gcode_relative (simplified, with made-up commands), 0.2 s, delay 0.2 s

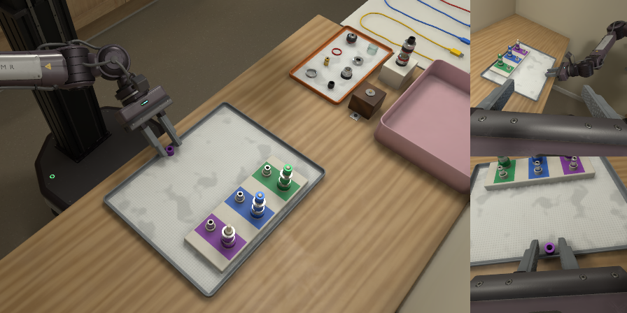R 522 -137 26, 75 -10 -66, -13 -99 0, 31. L 535 185 316, 7 -89 -45, -96 -18 21, 110. Camera 952 -529 790, -32 49 -81, 81 59 4

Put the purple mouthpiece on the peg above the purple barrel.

T1 G91 G1 X0.0 Y0.0 Z0.0 A0.0 B0.0 C0.0 S12.8
